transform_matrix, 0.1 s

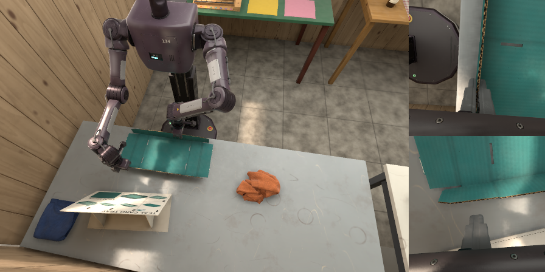R 594 -170 90, 0 0 -100, 6 100 0, 0. L 322 74 43, 4 0 -100, 100 1 4, 2. Base. Camera 924 355 1231, -46 -10 -88, -17 99 -3
right matrix: -0.998 0.063 -0.003 0.594 0.063 0.998 0.003 -0.170 0.003 0.003 -1.000 0.090; gripper: 0.000
left matrix: -0.011 0.999 0.038 0.322 1.000 0.011 -0.003 0.074 -0.004 0.038 -0.999 0.043; gripper: 0.002
base: 0.000 0.000 0.000

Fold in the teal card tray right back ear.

right matrix: -0.998 0.063 -0.002 0.597 0.063 0.998 0.003 -0.188 0.002 0.003 -1.000 0.081; gripper: 0.001
left matrix: -0.011 0.999 0.033 0.321 1.000 0.011 0.003 0.074 0.003 0.033 -0.999 0.041
